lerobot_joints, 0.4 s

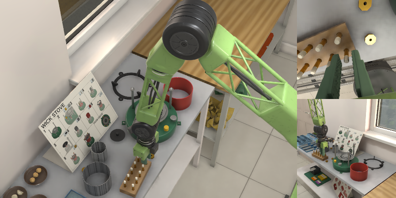R joints -13 49 122 -1 9 13, 713 148 44, 0 0 -100, 0 -100 0, 20. Torso joints 609. Base. Camera 247 925 1445, 33 -57 -75, -86 -51 0
{"j1.pos": -12.8, "j2.pos": 48.5, "j3.pos": 122.0, "j4.pos": -0.9, "j5.pos": 9.3, "j6.pos": 13.5, "grip.pos": 19, "t1.pos": 609.3, "forward.pos": 0.0, "left.pos": 0.0, "turn_left.pos": 0.0}

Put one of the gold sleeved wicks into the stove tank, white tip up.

{"j1.pos": -12.8, "j2.pos": 48.6, "j3.pos": 122.0, "j4.pos": -0.9, "j5.pos": 9.3, "j6.pos": 13.4, "grip.pos": 6, "t1.pos": 609.3, "forward.pos": 0.0, "left.pos": 0.2, "turn_left.pos": 0.0}
